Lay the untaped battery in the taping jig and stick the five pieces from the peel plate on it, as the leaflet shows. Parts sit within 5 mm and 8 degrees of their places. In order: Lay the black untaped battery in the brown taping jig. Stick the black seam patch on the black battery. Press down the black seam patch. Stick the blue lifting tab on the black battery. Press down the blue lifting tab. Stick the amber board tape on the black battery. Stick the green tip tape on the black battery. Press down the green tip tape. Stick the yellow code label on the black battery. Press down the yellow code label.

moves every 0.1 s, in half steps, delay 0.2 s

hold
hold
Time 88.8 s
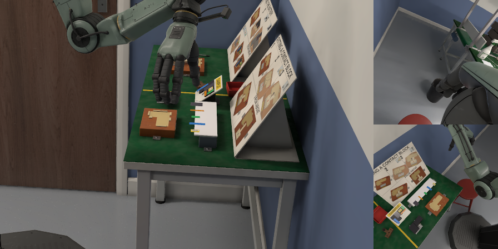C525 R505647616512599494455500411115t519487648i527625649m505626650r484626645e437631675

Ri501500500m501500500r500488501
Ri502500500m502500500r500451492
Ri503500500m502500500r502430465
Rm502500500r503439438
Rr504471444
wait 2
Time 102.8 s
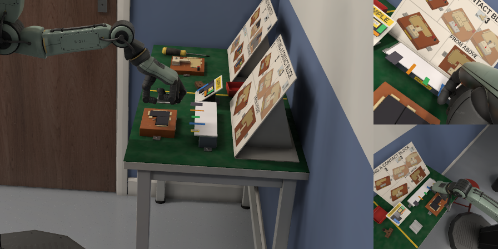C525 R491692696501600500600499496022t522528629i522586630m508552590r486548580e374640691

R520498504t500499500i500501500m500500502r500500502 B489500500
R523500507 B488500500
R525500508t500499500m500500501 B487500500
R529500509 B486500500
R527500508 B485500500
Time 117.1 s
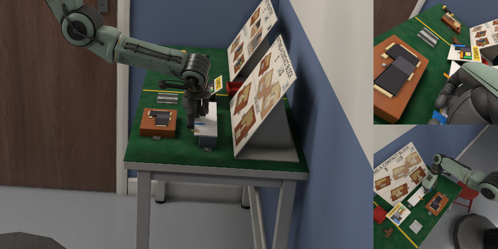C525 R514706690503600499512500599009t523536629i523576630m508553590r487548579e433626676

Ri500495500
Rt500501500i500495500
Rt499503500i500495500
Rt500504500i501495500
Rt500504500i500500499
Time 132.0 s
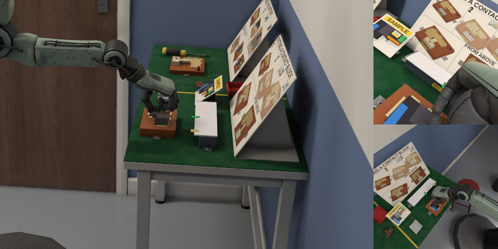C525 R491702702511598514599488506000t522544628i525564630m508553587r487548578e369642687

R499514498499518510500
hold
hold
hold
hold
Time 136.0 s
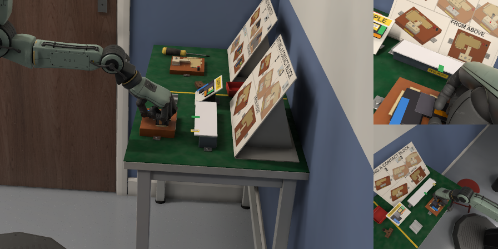C525 R488708702506597525599498484005t522539628i524574631m508553589r487548580e368641687

hold
hold
R496498501495504503500
R491498501491508503500
R491498503491508503500i500501499
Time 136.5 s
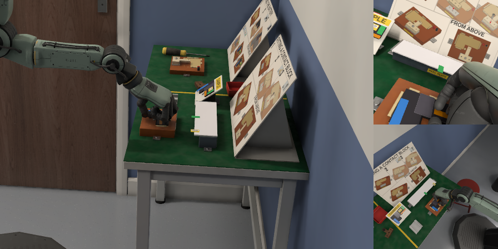C525 R488708702506597524599498484005t522539628i524573631m508553589r487548580e369641687

R491498503493508504500
R493498502495504503500
hold
hold
hold
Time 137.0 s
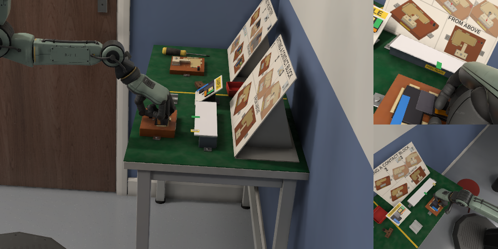C525 R486707702504598517598500478006t522539628i524574630m508553589r487548580e368641686

R500500500500504500500
R500500500500510500500
R499500502500512500500
R499500502500512500500
R499500502500512500500
R499500502500510500500
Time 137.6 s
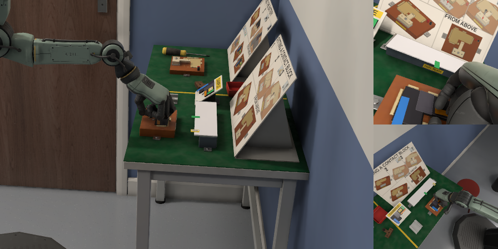C525 R486707702505598517596500472006t522539628i524574630m508553589r487548580e368641686

R500500500500506500500
hold
hold
R498500501
hold
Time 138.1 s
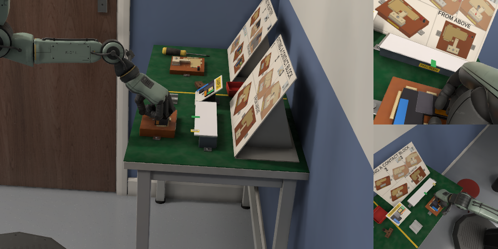C525 R486707702507598517594500465006t522539628i524574630m508553589r487548580e368641685

R498500501502500501500
R498500501504500501500
R498502499506500500500
R498502499509500499500
R500502500508500500500
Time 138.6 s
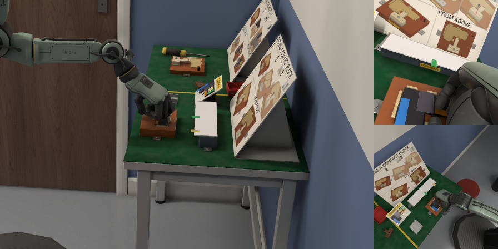C525 R485707703506598519594501466006t522539628i524574630m508553589r487548580e367641685

R501500498508500500500
hold
R498500499
hold
R500500500
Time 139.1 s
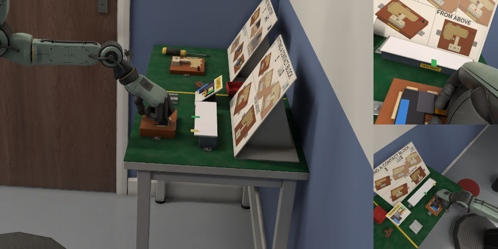C525 R485707703507597525594503466006t522539628i524575630m508553589r487548580e367641686

hold
hold
R502500501501500498500
R502502501499500496500
R500502500499500496500
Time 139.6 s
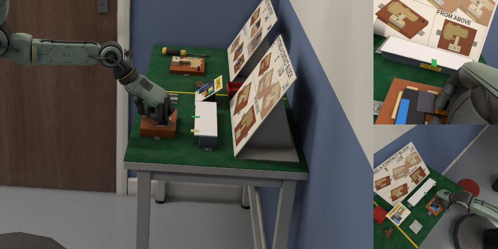C525 R485707703507597525594502466006t522539628i524575630m508553589r487548580e366641686

R502500501499500496500
R504500499500500494500
hold
hold
hold
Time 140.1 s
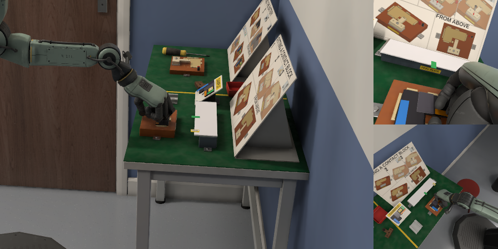C525 R486708703511596525594498466006t522539628i524574630m508553589r487548580e365641685

R502500501
R504500499
hold
R504500499
hold
R504500501
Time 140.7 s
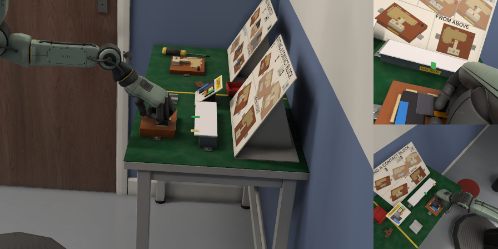C525 R487708702511596525594498466006t522539628i524574630m508553589r487548580e366641686

R502500501
hold
hold
R496490493499492504500
R494482486495484509500
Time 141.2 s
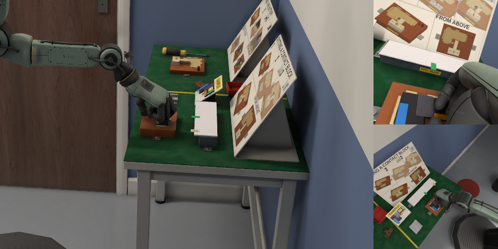C525 R487708703511596525594498466006t522539628i524574630m508553589r487548580e366641686

R494484479491478514500
R491492474490474518500
R491496474490472518500
R491500476491472516500
R493506481491478514500
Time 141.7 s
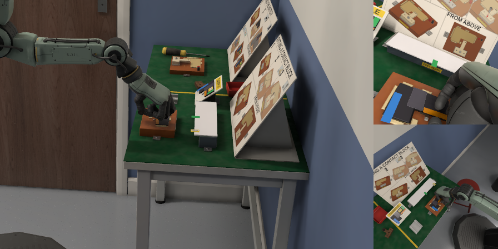C525 R485705697496598519598507483006t522539628i524574630m508553589r487548580e370642687

R496512486495486511500
R498516493498492506500
R499514498
hold
Ri500500501
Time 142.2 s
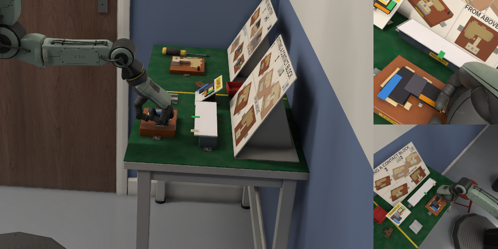C525 R483707693485598513599516498006t522539628i524574630m508553589r487548580e376642687

R498500499
R499496502i499500502
R500492508
R500492513
R500498515i500500499
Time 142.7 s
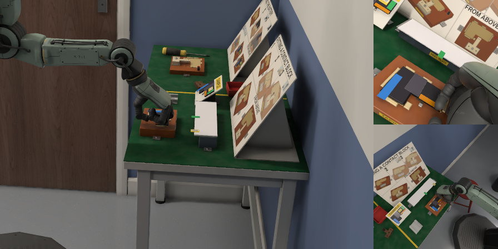C525 R483707693485598513599516498006t522539628i524574631m508553589r487548580e376642687

R500504515
R499508510
R501510504
hold
hold
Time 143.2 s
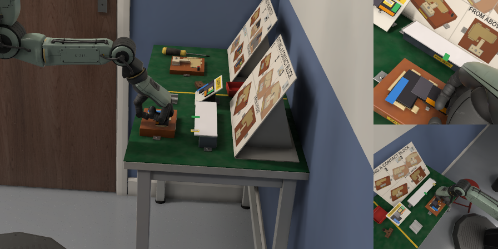C525 R483707697485598513599516498005t522539628i524574630m508553589r487548580e375642687

R498500499
R498496499i500502501
R500492506i500501501
R500492513
R502496515
R500504515
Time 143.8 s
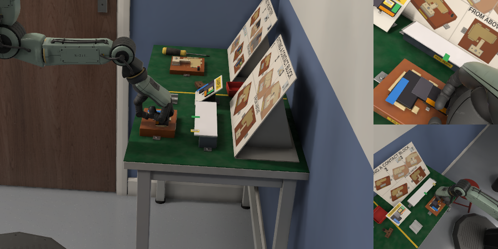C525 R483707697485598513599516498006t522539628i524574630m508553589r487548580e375642687

R501508511
R501510504
R500508500
hold
R498502499
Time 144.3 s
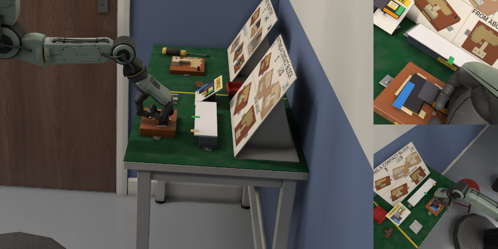C525 R483707700485598513599515498005t522539628i524574630m508553589r487548580e376642687

hold
R498500499i499501501
R498498499
R498496499i499501501
R500494500
hold
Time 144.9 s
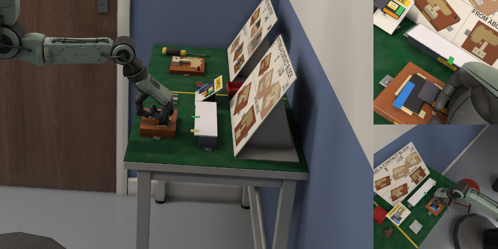C525 R483707700485598513599515498005t522539628i524574631m508553589r487548580e375642687

Ri500500499
hold
hold
R500490500498488493500
R502480501498474485500t500498500i500502500
R508474502498462479500t500497500i500503500
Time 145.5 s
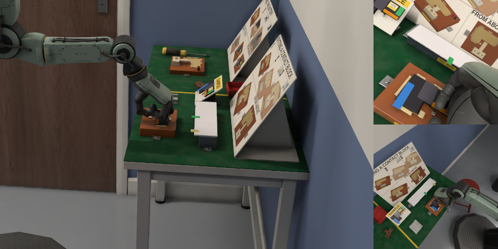C525 R483707700485598513599516498006t522538628i524574630m508553589r487548580e376642687

R514472502497452476500
R525476501496448478500
R535482502496448480500
R545488503495448482500
R551492503493446483500
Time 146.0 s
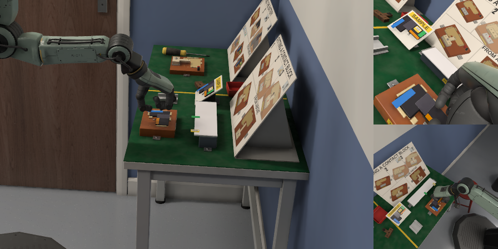C525 R487700700500600507594498535010t522536628i524577630m508553589r487548580e374642687

R560496502492444485500
R564500503491444489500
R564504503490446493500
R560508502491446495500
R550510501493448502500
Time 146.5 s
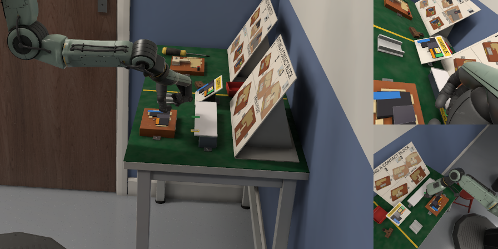C525 R502698701512599503563490577010t522536628i524577630m508553589r487548580e395641685

R541512502492452506500
R529514502493458510500
R516516501493466515500
R508510500496478511500
hold
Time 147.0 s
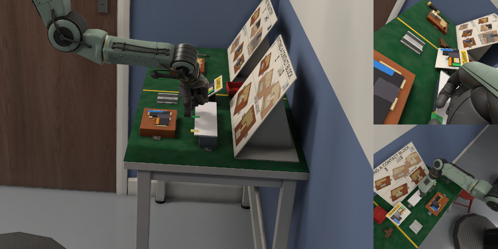C525 R514702702508600501521497598010t522536628i524577630m508553589r487548580e424631681

hold
hold
R503504505
R507512511
R507514511
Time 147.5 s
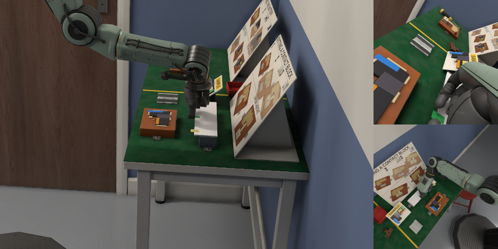C525 R515703702503600500511500599010t522536628i524577630m508553589r487548580e432627681

R503514505
hold
hold
Rt500501500i500499500
Rt500505500i500496500
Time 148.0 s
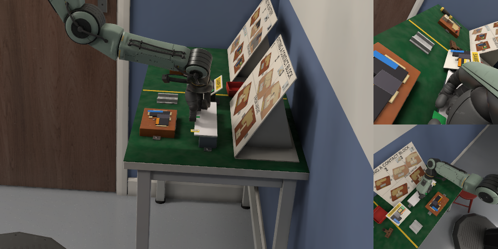C525 R516706703503600500511500599010t522536628i524577630m508553589r487548580e434626681

hold
Ri500496500
Ri500496500
Ri500496500
Rt500501500i501496500
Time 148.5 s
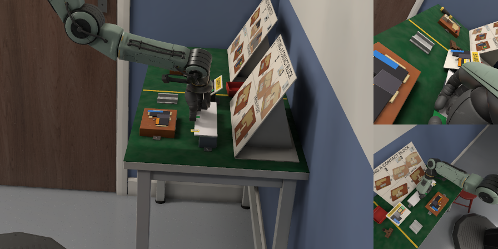C525 R516706703503600500511500599004t522540628i524573630m508553589r487548580e433626681

Rt500503500i501495500
Rt500504500
Rt500504500i500496500
Rt500500499i500499500
Rt500499499i500500499m500500499r500500499
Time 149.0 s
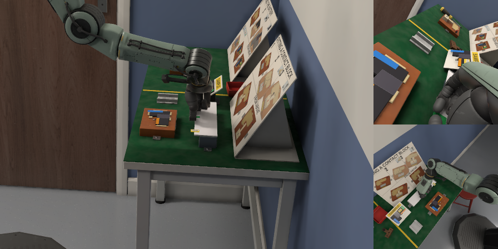C525 R516706703503600500511500599000t522542629i525568631m508553589r487548580e433626681

Rm500500498r500500498
Rt500501500i500499499
hold
Ri500499500
hold
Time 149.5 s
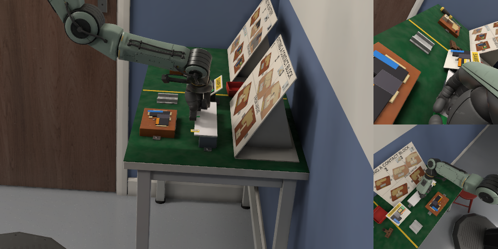C525 R516706703503600500511500599000t522542628i525567630m508553588r487549578e433626681

hold
hold
R496488499501500496500
R489474496502500492500
R468468488502500492500
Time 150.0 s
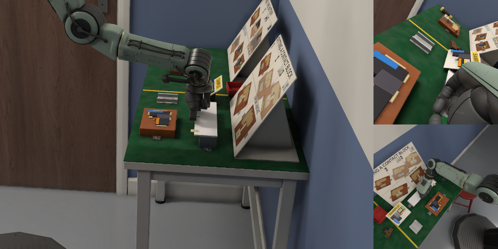C525 R516706703504600500511500599000t522543628i525566630m508553588r487548578e433626681

R450470480502500494500
R433484473503500503500
R428498469503500509500
R435510472502500515500
R444516477500502519500
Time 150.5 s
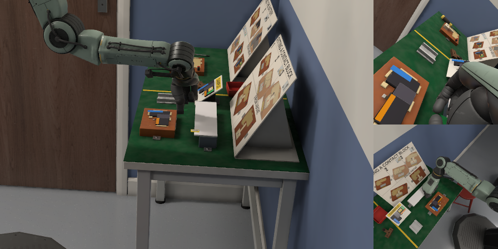C525 R504699699507600503512497599000t522543628i525566630m508553588r487548578e419634681

R457520483500500521500
R469524486499500523500
R484526491499500523500
R495522496499500518500
R500512500498500512500
